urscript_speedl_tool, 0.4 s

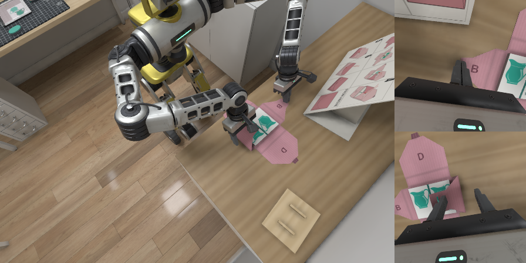R 116 686 263, 23 94 -26, -75 0 -66, 65. L 325 742 447, 23 94 -26, -75 0 -66, 0. Base. Camera 759, -7 92 38, 100 8 0

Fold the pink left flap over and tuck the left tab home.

speedl(in_tool([-0.031, -0.019, 0.085, 0.99, 0.00, 0.37]), a=5) # right
rq_move(119) # right
speedl(in_tool([0.000, 0.000, 0.000, 0.00, 0.00, 0.00]), a=5) # left
rq_move(255) # left
set_base([0.000, 0.000, 0.000])
